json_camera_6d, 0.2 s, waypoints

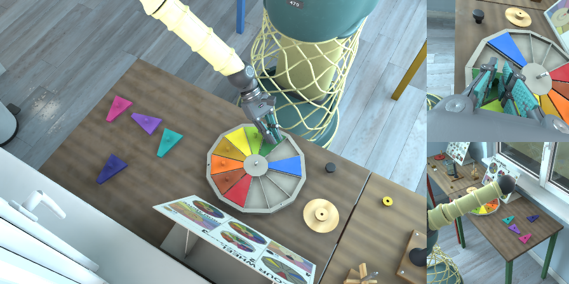R 194 -17 1275, 47 84 27, -80 53 -26, 13. Camera 1977, -4 -48 -88
{"arm": {"position": [0.194, -0.017, 1.275], "rotation": [0.366, 0.098, -0.926, -0.804, 0.534, -0.261], "gripper": 0.013}}

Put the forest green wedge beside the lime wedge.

{"arm": {"position": [0.194, -0.016, 1.275], "rotation": [0.364, 0.098, -0.926, -0.804, 0.535, -0.259], "gripper": 0.032}}
